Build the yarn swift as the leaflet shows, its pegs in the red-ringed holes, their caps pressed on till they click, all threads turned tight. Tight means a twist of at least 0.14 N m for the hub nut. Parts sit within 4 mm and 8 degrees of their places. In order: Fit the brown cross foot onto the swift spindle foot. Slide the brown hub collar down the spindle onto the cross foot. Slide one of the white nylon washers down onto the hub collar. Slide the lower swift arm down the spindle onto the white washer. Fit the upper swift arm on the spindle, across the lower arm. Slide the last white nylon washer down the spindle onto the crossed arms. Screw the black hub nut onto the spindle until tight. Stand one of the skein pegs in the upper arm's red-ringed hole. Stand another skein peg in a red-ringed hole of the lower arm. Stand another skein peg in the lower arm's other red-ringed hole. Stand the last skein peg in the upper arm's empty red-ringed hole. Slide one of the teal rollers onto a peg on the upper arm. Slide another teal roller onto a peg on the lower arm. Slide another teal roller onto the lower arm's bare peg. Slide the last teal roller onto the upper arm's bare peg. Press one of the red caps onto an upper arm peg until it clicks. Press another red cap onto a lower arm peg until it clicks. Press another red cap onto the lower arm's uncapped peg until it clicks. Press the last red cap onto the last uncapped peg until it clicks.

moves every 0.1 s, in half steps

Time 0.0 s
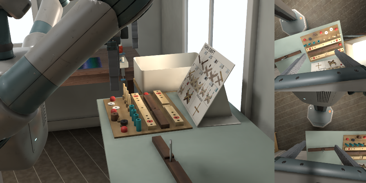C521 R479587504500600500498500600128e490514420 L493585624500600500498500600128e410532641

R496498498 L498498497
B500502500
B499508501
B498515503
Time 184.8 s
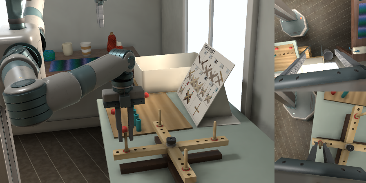C521 R484640512500600500598500519023e430578447 L444585755500600500482500598128e360532758

R498480501
R497464511
R492460542
R488468574e559456530
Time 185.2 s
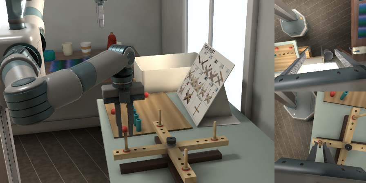C521 R484637513501600500598499518023e431576447 L444585755500600500482500598128e360532758

R484486604
R482502621
R480512629
R479518632501498502513e614448582
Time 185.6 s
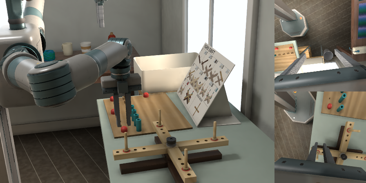C521 R481635530501600500598499519023e446568455 L444585755500600500482500598128e360532758

R485520634e617448594
R496520632
R511520630
R527520630
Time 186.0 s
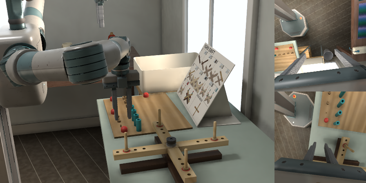C521 R480638554500600499598500519036e465560471 L444585755500600500482500598128e360532758

R543520626
R554520621502500499500e591488621
R559522609
R555524595
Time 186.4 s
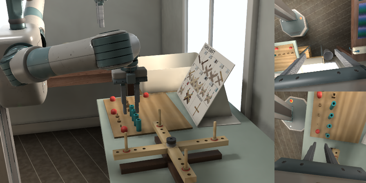C521 R488642574500600499598501519036e480558491 L444585755500600500482500598128e360532758

R541532566
R525538539
R512530516
hold
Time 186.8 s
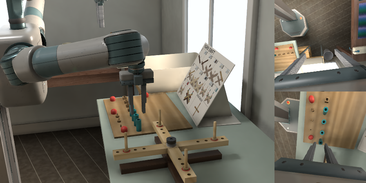C521 R494647583500600499598500519036e486560500 L444586755500600500482500598128e359532758

hold
hold
hold
R499510498
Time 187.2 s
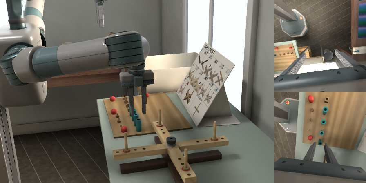C521 R494648583500600500598500519036e487561501 L444585755500600500482500598128e359532758

R498522497
R498534497
R496538498
R499538498e507518508
